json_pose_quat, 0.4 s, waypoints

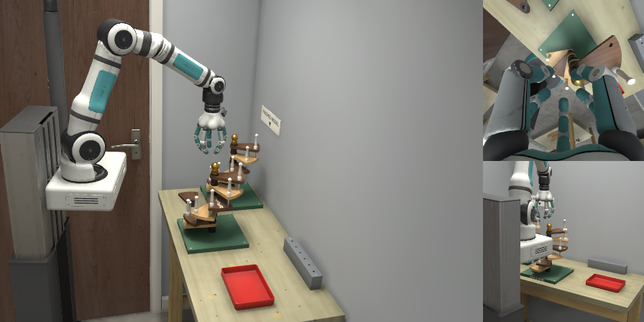R 478 259 350, 0 0 -100, 9 -100 0, 50, tips 0 -37 146, 30 -9 147, 18 25 147, -18 25 147, -30 -10 147. Base. Camera 409 -1472 1017, 10 92 -38, 99 -8 7
{"arm": {"position": [0.478, 0.259, 0.350], "rotation": [0.001, -0.999, -0.047, 0.001], "gripper": 0.050, "thumb": [0.000, -0.037, 0.146], "index": [0.030, -0.009, 0.147], "middle": [0.018, 0.025, 0.147], "ring": [-0.018, 0.025, 0.147], "little": [-0.030, -0.010, 0.147]}, "base": [0.000, 0.000, 0.000]}

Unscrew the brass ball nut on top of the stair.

{"arm": {"position": [0.495, 0.231, 0.340], "rotation": [0.004, -0.957, 0.289, -0.002], "gripper": 0.032, "thumb": [0.000, -0.030, 0.147], "index": [0.027, -0.009, 0.146], "middle": [0.017, 0.023, 0.146], "ring": [-0.017, 0.023, 0.146], "little": [-0.027, -0.009, 0.146]}, "base": [0.000, -0.001, 0.000]}
